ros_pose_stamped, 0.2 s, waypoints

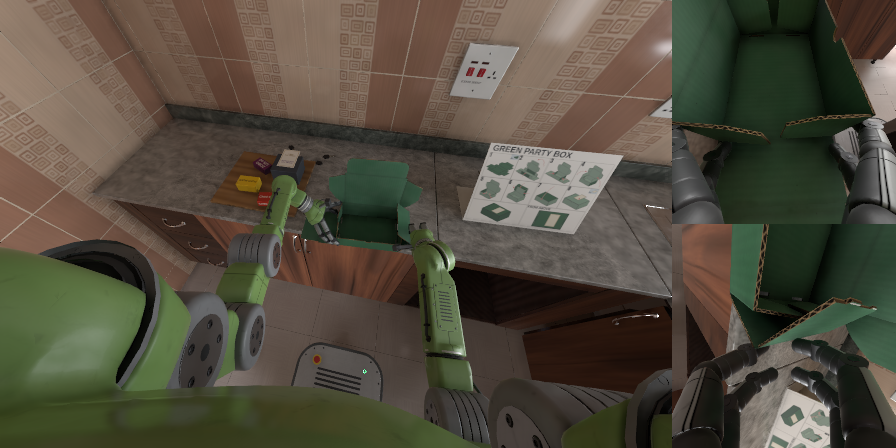R 556 -180 956, 70 -4 -71, 68 31 66, 23, tips 18 -23 145, 18 16 143, -18 15 144, -18 -15 144. L 568 108 908, 1 -72 -69, -100 0 -1, 126, tips 20 78 144, 18 -104 127, -18 -70 146, -18 62 147. Base. Head 12 56. Camera 99 15 1638, 55 12 -83, 21 -98 0
right_pose: {position: {x: 0.5556, y: -0.1801, z: 0.9560}, orientation: {x: 0.550, y: 0.742, z: 0.208, w: 0.320}}
right_gripper: {position: 0.0227}
right_thumb: {thumb_x: 0.0184, thumb_y: -0.0225, thumb_z: 0.1449}
right_index: {index_x: 0.0184, index_y: 0.0162, index_z: 0.1432}
right_middle: {middle_x: -0.0184, middle_y: 0.0152, middle_z: 0.1436}
right_ring: {ring_x: -0.0184, ring_y: -0.0149, ring_z: 0.1435}
left_pose: {position: {x: 0.5678, y: 0.1081, z: 0.9078}, orientation: {x: 0.650, y: -0.651, z: 0.282, w: 0.271}}
left_gripper: {position: 0.1261}
left_thumb: {thumb_x: 0.0204, thumb_y: 0.0778, thumb_z: 0.1438}
left_index: {index_x: 0.0184, index_y: -0.1044, index_z: 0.1273}
left_middle: {middle_x: -0.0184, middle_y: -0.0697, middle_z: 0.1458}
left_ring: {ring_x: -0.0184, ring_y: 0.0620, ring_z: 0.1469}
base: {forward: 0.0000, left: 0.0000, turn_left: 0.000}
head: {pan: 0.211, tilt: 0.979}

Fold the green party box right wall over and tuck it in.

right_pose: {position: {x: 0.5583, y: -0.1681, z: 0.9614}, orientation: {x: 0.500, y: 0.776, z: 0.202, w: 0.327}}
right_gripper: {position: 0.0413}
right_thumb: {thumb_x: 0.0184, thumb_y: -0.0355, thumb_z: 0.1469}
right_index: {index_x: 0.0184, index_y: 0.0352, index_z: 0.1472}
right_middle: {middle_x: -0.0184, middle_y: 0.0352, middle_z: 0.1466}
right_ring: {ring_x: -0.0184, ring_y: -0.0349, ring_z: 0.1465}
left_pose: {position: {x: 0.5628, y: 0.1064, z: 0.8983}, orientation: {x: 0.647, y: -0.655, z: 0.274, w: 0.280}}
left_thumb: {thumb_x: 0.0184, thumb_y: 0.0878, thumb_z: 0.1399}
left_index: {index_x: 0.0184, index_y: -0.1014, index_z: 0.1303}
left_middle: {middle_x: -0.0184, middle_y: -0.0630, middle_z: 0.1478}
left_ring: {ring_x: -0.0184, ring_y: 0.0626, ring_z: 0.1467}
base: {forward: 0.0000, left: 0.0001, turn_left: 0.000}
head: {pan: 0.208, tilt: 0.979}
